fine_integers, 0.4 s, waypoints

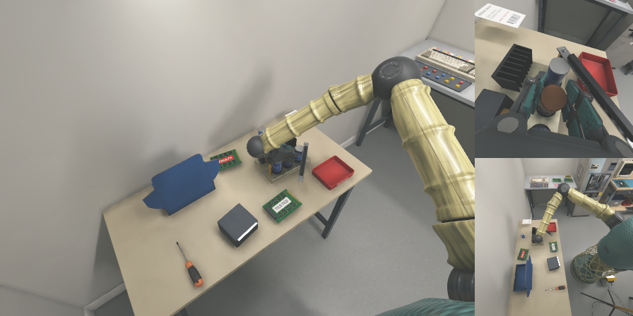R 741 -416 103, -12 -73 -67, -99 17 0, 39. Base. Camera 290 169 970, 53 -35 -77, -63 -77 -9
74066,-41553,10288,15612,-18485,6885,3855,0,0,0

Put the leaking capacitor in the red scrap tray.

73820,-41641,18554,15747,-18426,6914,11,8,0,0
